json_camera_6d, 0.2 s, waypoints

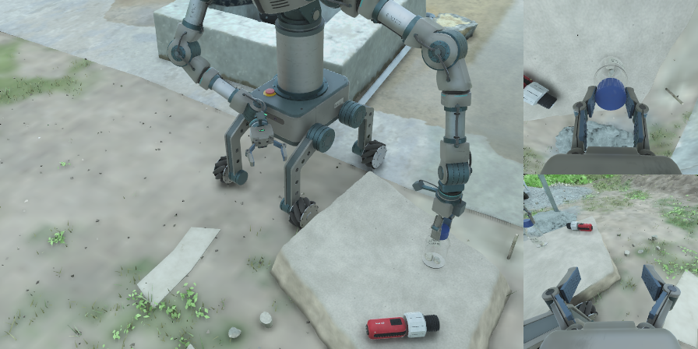R 24 -41 1792, 22 82 -53, -98 17 -14, 96. L 519 160 1611, 5 77 64, 71 -48 52, 46. Base. Camera 1421, -5 -77 -63
{"right": {"position": [0.024, -0.041, 1.792], "rotation": [0.023, -0.552, -0.833, -0.976, 0.169, -0.139], "gripper": 0.096}, "left": {"position": [0.519, 0.160, 1.611], "rotation": [-0.703, -0.427, 0.569, 0.709, -0.478, 0.518], "gripper": 0.046}, "base": [0.000, 0.000, 0.000]}

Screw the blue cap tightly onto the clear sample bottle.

{"right": {"position": [0.024, -0.041, 1.792], "rotation": [0.023, -0.554, -0.832, -0.976, 0.169, -0.139], "gripper": 0.096}, "left": {"position": [0.534, 0.174, 1.618], "rotation": [-0.727, -0.406, 0.554, 0.684, -0.497, 0.534], "gripper": 0.036}, "base": [0.000, 0.000, 0.000]}
